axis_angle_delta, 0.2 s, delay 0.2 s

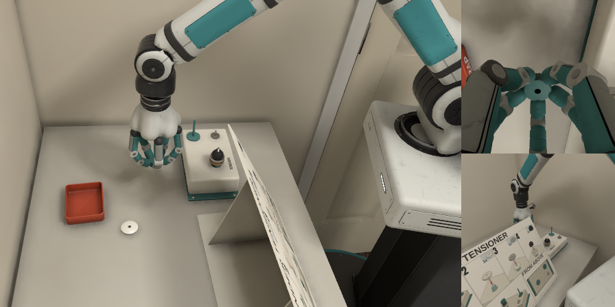R 634 60 884, -1 0 -100, -82 57 0, 23, tips 0 -19 146, 18 -5 147, 11 16 146, -12 16 146, -20 -6 146. Base. Camera 485 765 1550, -1 -75 -66, -99 -9 12

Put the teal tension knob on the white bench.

position: 0.8 0.3 -7.4; rotation: 0.32 -0.41 -0.85 1.1; gripper: 0.8; thumb: 0.0 1.3 -0.6; index: -1.9 0.4 -1.1; middle: -1.0 -1.4 -0.9; ring: 1.0 -1.4 -1.0; little: 1.7 0.5 -0.9
